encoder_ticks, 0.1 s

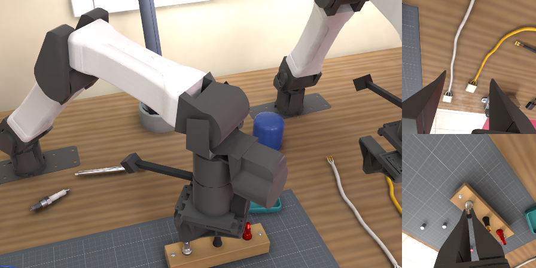R joints 36 43 56 82 90 -18, 395 -69 70, -2 -1 -100, -81 58 1, 9. L joints 1 24 77 79 91 -1, 396 295 110, 0 2 -100, 5 100 2, 75. Camera 848 -198 647, -74 26 -62, 33 94 -1
2462,2541,2687,2976,3070,1843,9,2065,2323,2925,2943,3084,2031,75

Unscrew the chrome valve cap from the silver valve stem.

2484,2509,2740,2953,3069,1589,0,2065,2323,2925,2943,3084,2031,75
